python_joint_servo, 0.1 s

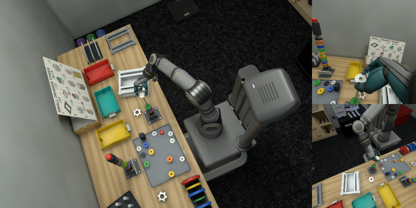R joints 21 8 -51 109 58 72 -59, 327 -272 1089, 21 50 -84, 92 -40 0, 15, tips 13 20 104, 12 58 105, 5 37 57. Torso joints 555. Base. Camera 290 330 2268, -1 -40 -92, -91 38 -16
arm.servo_j([0.373, 0.139, -0.889, 1.894, 1.005, 1.263, -1.026])
arm.gripper.move(0.015)
arm.move_thumb(0.013, 0.020, 0.104)
arm.move_index(0.012, 0.058, 0.105)
arm.move_middle(0.005, 0.037, 0.057)
torso.move(0.555)
base.move(0.000, 0.000, 0.000)

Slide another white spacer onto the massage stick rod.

arm.servo_j([0.381, 0.172, -0.889, 1.927, 1.043, 1.248, -1.084])
arm.gripper.move(0.000)
arm.move_thumb(0.014, 0.025, 0.103)
arm.move_index(0.013, 0.052, 0.104)
